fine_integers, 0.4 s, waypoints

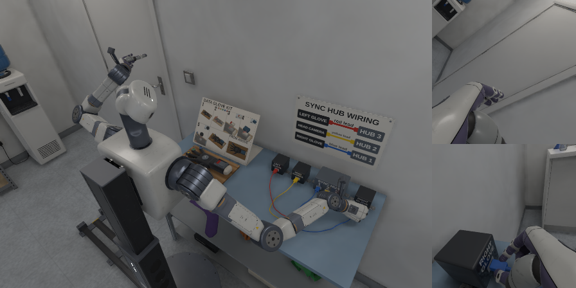R 606 -673 36, 70 -2 -72, -1 -100 1, 4, tips 15 34 124, 15 60 125, 7 45 63, -10 43 56, -22 42 51. L 440 462 616, 100 1 3, 0 -98 18, 96, tips 15 12 123, 21 -106 124, 4 -106 125, -13 -107 122, -28 -104 102. Base. Camera -348 -709 1068, 59 53 -62, 61 -79 -9
60594,-67259,3572,28981,-128,11777,372,1473,3415,12365,1547,6041,12547,691,4535,6281,-1017,4324,5629,-2168,4210,5117,43979,46184,61600,20927,1995,21666,9600,1502,1196,12309,2112,-10565,12424,398,-10618,12530,-1256,-10691,12154,-2816,-10436,10223,0,0,0

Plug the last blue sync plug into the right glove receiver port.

61802,-66813,3358,29006,-41,11857,0,1860,6510,10958,2247,2846,10850,688,4538,6274,-1069,4267,5583,-2196,4201,5166,44310,46200,61486,20954,1999,21639,9600,1501,1195,12309,2112,-10564,12425,398,-10617,12530,-1257,-10692,12153,-2816,-10436,10223,0,0,1
